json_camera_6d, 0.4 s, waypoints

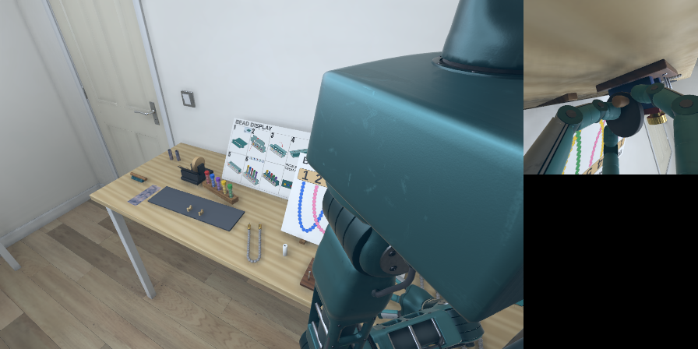R 328 329 745, -47 5 88, -79 -46 -40, 33, tips 0 3 146, 30 17 152, -32 18 152. Base. Camera 738, -3 -83 -56
{"arm": {"position": [0.328, 0.329, 0.745], "rotation": [-0.386, 0.885, -0.262, -0.793, -0.463, -0.396], "gripper": 0.033, "thumb": [0.000, 0.003, 0.146], "index": [0.030, 0.017, 0.152], "middle": [-0.032, 0.018, 0.152]}, "base": [0.000, 0.000, 0.000]}

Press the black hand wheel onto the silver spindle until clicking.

{"arm": {"position": [0.325, 0.327, 0.747], "rotation": [-0.385, 0.885, -0.262, -0.793, -0.463, -0.396], "gripper": 0.018, "thumb": [0.000, 0.006, 0.145], "index": [0.008, 0.009, 0.144], "middle": [-0.009, 0.010, 0.144]}, "base": [0.000, 0.000, 0.000]}
